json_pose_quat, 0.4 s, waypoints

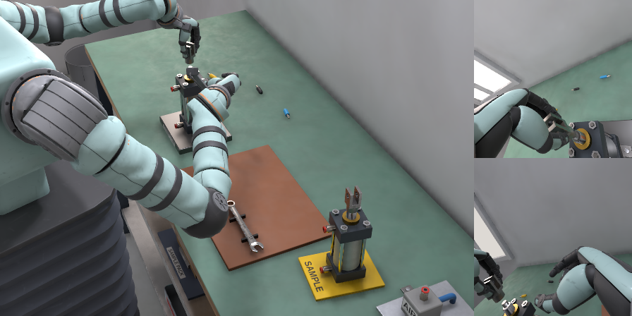R 507 39 241, 19 93 -32, 98 -20 1, 21, tips 13 16 104, 13 63 105, 5 37 62. L 529 177 247, 0 0 -100, -92 -38 0, 19, tips 12 -22 104, 18 -53 105, 3 -54 105. Base. Camera -271 -1055 1066, 47 62 -62, 78 -62 -3
{"right": {"position": [0.507, 0.039, 0.241], "rotation": [0.366, -0.629, -0.515, -0.454], "gripper": 0.021, "thumb": [0.013, 0.016, 0.104], "index": [0.013, 0.063, 0.105], "middle": [0.005, 0.037, 0.062]}, "left": {"position": [0.529, 0.177, 0.247], "rotation": [0.002, 0.832, -0.555, 0.001], "gripper": 0.019, "thumb": [0.012, -0.022, 0.104], "index": [0.018, -0.053, 0.105], "middle": [0.003, -0.054, 0.105]}, "base": [0.000, 0.000, 0.000]}

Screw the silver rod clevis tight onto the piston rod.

{"right": {"position": [0.519, 0.106, 0.206], "rotation": [0.391, -0.603, -0.540, -0.438], "thumb": [0.013, 0.016, 0.105], "index": [0.012, 0.063, 0.105], "middle": [0.005, 0.037, 0.063]}, "left": {"position": [0.529, 0.177, 0.243], "rotation": [0.000, 0.861, -0.509, -0.001], "gripper": 0.004, "thumb": [0.014, -0.039, 0.099], "index": [0.017, -0.042, 0.102], "middle": [0.003, -0.049, 0.103]}}
